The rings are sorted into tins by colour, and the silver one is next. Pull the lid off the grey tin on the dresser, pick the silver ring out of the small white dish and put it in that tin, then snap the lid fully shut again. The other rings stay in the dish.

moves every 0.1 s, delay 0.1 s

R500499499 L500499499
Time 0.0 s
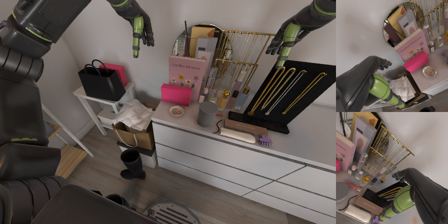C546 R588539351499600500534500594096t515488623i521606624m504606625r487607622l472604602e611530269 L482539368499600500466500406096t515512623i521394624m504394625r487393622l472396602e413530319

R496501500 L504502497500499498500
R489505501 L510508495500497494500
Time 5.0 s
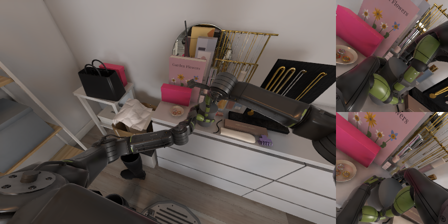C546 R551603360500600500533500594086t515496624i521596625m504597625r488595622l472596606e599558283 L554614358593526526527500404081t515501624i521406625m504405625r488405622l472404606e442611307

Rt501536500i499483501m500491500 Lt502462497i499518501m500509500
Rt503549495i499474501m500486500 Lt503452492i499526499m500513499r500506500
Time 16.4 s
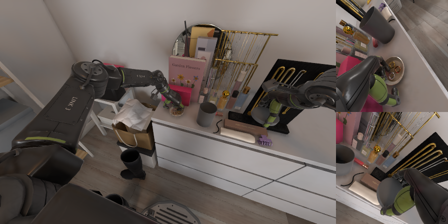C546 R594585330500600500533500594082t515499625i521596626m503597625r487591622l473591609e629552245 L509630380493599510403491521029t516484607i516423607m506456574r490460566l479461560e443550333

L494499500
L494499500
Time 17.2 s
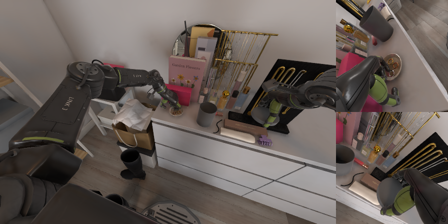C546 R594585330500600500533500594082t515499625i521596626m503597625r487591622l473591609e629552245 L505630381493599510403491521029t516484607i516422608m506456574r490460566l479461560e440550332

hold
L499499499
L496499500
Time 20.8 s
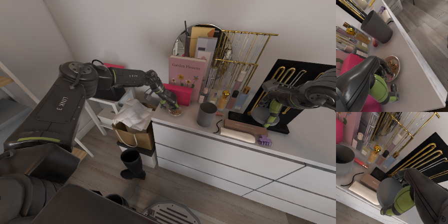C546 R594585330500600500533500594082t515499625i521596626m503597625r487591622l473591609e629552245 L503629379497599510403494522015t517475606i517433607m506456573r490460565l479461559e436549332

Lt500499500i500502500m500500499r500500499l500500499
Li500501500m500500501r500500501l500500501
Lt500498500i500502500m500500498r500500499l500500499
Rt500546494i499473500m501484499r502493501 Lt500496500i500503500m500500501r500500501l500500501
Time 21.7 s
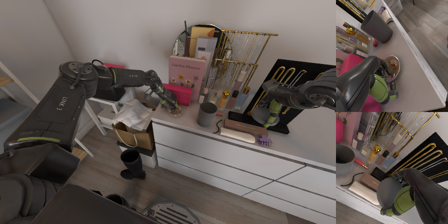C546 R594585330500600500533500594082t514499625i521596626m504597625r488592622l473591609e629552245 L503629379497599510403494522010t517472606i518436607m506457573r490460565l479461559e436549332

Lt500498500i500502500m500500499r500500499l500500499
Lt500496501i500504501m500500501r500500501l500500501
hold
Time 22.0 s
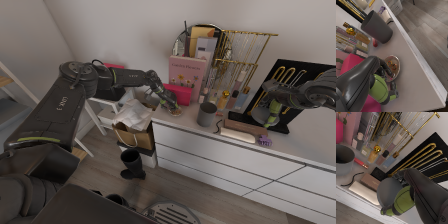C546 R594585330500600500533500594082t514499625i521596626m504597625r488592622l473591609e629552245 L503629379497599510403494522008t517470606i518437607m506457573r490460565l479461559e436549332

Lt500496500i500505500
Li501505500
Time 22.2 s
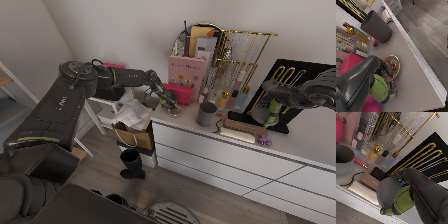C546 R594585330500600500533500594082t514499625i521596626m504597625r488592622l473591609e629552245 L503629379497599510403494522004t517468607i518440608m506457573r490460566l478461559e436549332

Rt502546494 Lt501498500i501505500
Lt500501500i500505500
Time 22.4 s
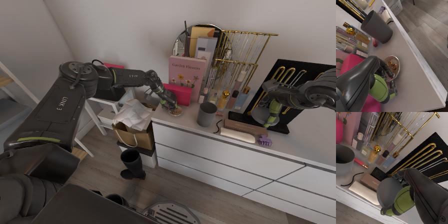C546 R594585330500600500533500594082t514499625i521596626m504597625r488592622l473591609e629552245 L503629379497599510403494522001t517466606i519443608m506457574r490460566l478461560e436549332

Lt500501499i500501499
Lt500498499i500502499m500500498r500500498l501500498
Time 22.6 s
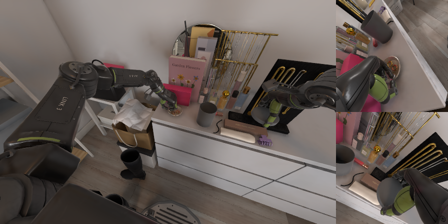C546 R594585330500600500533500594082t514499625i521596626m504597625r488592622l473591609e629552245 L503629379497599510403494522000t518466607i519445608m506457574r490460566l478461560e436549332

Lm500500497r500500497l501500497
Lm500500497
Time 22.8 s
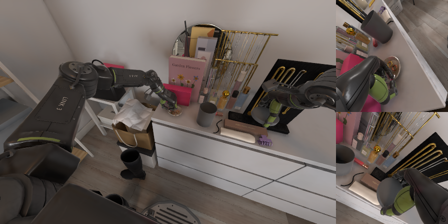C546 R594585330500600500533500594082t515499625i521596626m504597625r488592622l473591609e629552245 L503629379497599510403494522000t518465606i519446607m506457573r490460565l479461559e436549332

Li500502499m500500497r500500497l500500498
Lt500499500r500499498l500499498
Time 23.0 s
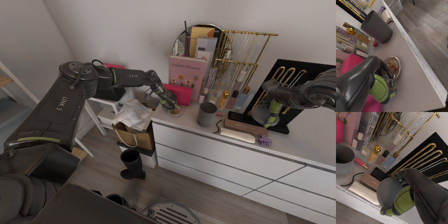C546 R594585330500600500533500594082t515499625i521596626m504597625r488592622l473591609e629552245 L503629379497599510403494522000t518464606i519447607m506457571r490460563l479461557e436549332

Lm500499498
Lt500499500r500499499
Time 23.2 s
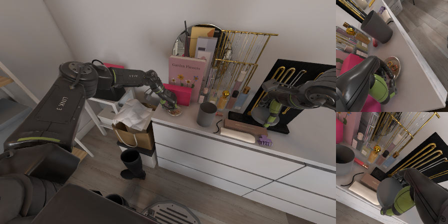C546 R594585330500600500533500594082t515499625i521596626m504597625r488592622l473591609e629552245 L503629379497599510403494522000t518464606i519447607m506457569r490460562l479460556e436549332

L499496499i500502500
L500491499
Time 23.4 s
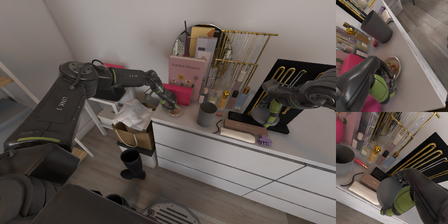C546 R594585330500600500533500594082t515499625i521596626m504597625r488592622l473591609e629552245 L503628379497599510403494522000t518463606i519447607m506456568r490459561l479460555e436549332

L501481499t500498500
L503472497t500498499
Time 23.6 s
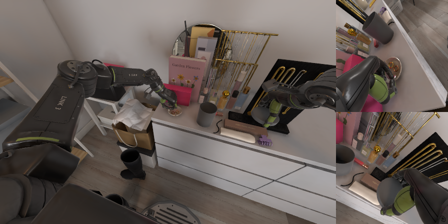C546 R594585330500600500533500594082t515499625i521596626m504597625r488592622l473591609e629552245 L504626379496599510403494522000t518464606i519448607m506456568r490459561l479460555e435548331

L509463495i500502499
L516458492t500498499
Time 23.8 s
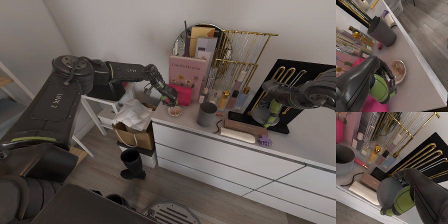C546 R594585330500600500533500594082t515499625i521596626m504597625r488592622l473591609e629552245 L505619378496599510403494522000t517463606i519448608m506456568r491459561l479460555e435545331

L525459489
Rt503545494 L531464486499500500500
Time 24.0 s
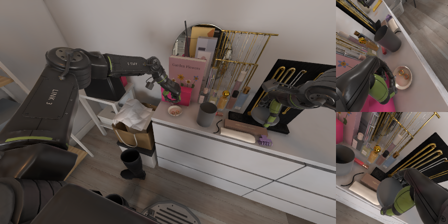C546 R594585330500600500533500594082t515499625i521596626m504597625r488592622l473591609e629552245 L509610377496599511403494521000t517463606i519448607m507456568r490459561l479460555e436540331

L537472484
L539478483
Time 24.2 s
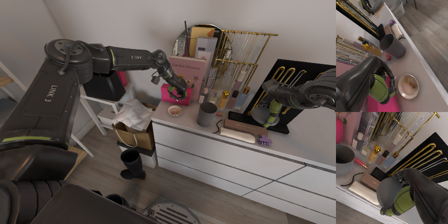C546 R594585330500600500533500594082t515499625i521596626m504597625r488591622l473591609e629552245 L516603374496599510403494521000t517463606i519448607m507456568r490459561l479460555e439535330

L534484485500500499500
L526489488
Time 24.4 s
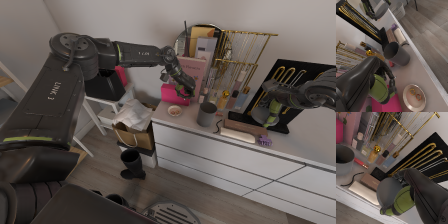C546 R594585330500600500533500594082t516499625i521596626m504597625r488591622l473591609e629552245 L525599370496599510403494521000t517463606i519448607m507456568r490459561l479460555e444532330

L514494493
L504498498
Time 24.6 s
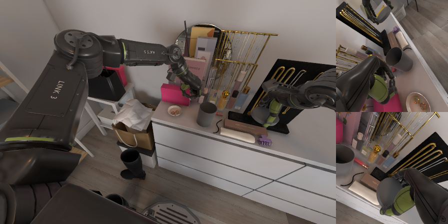C546 R594585330500600500533500594082t516499625i521596626m504597625r488591622l473591609e629552245 L530597368497599510403495522000t517463606i519448607m507456568r490459561l479460555e448530330

hold
hold
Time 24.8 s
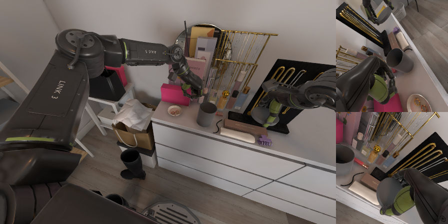C546 R594585330500600500533500594082t516499625i521596626m504597625r488591622l473591609e629552245 L530597368497599510402495521000t517463606i519448607m507456568r490459561l479460555e449530330

Rt500544495 L506497496500500501500
L514495492499499502500
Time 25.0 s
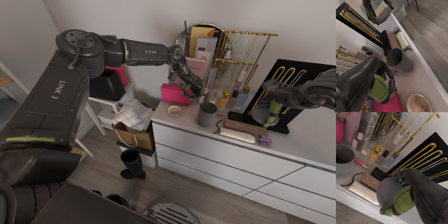C546 R594585330500600500533500594082t516499625i521596626m504597625r488591622l473591609e629552245 L530598368497599510402495521000t517463606i519448607m507456568r490459561l479460555e449530330

L522495489498498503500
L526499487498498504500
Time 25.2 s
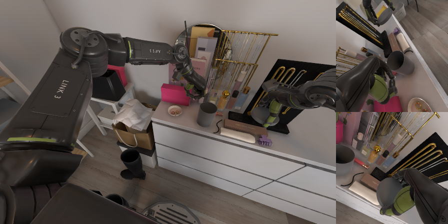C546 R594585330500600500533500594082t516499625i521596626m504597625r488591622l473591609e629552245 L534596366495599509402493520000t517463606i519448607m507456568r490459561l479460555e452529330

L527505486498498505500
L525512487498498505500e530509499
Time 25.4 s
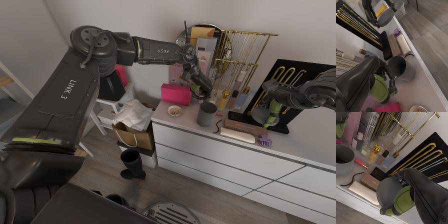C546 R594585330500600500533500594082t516499625i521596626m504597625r488591622l473591609e629552245 L542597363490599507402489519000t517463606i519448607m507456568r490459561l479460555e461528329

L520520490498498504500e526515500
L513524493498498504500e520519501
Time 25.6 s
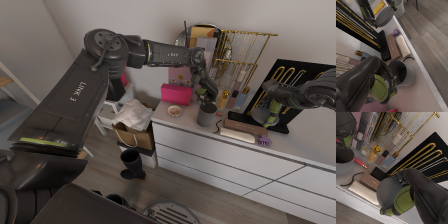C546 R594585330500600500533500594082t516499625i521596626m504597625r488591622l473591609e629552245 L546600361487599505403486518000t517463606i519448607m507456568r490459561l479460555e464530329

L506519496499498503500e512517502
L502511498e505512502
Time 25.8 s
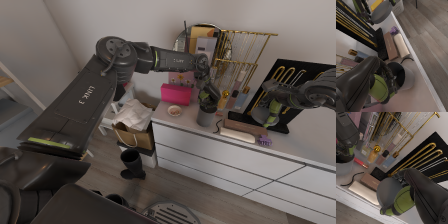C546 R594585330500600500533500594082t516499625i521596626m504597625r488591622l473591609e629552245 L548606360484599503403483517000t517463606i519448607m507456568r490459561l479460555e469533329

L499505499500500500500t500499500i500501500
Lt500501500i500499500
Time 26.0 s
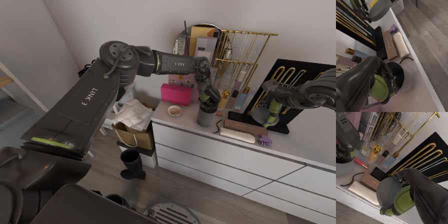C546 R594585330500600500533500594082t516499625i521596626m504597625r488591622l473591609e629552245 L548608359483599503403483516000t517463606i519448607m507456568r490459561l479460555e470536329

Lt500504500i500497500
Rt499545495 L499499499500500500500t500506500i499494500
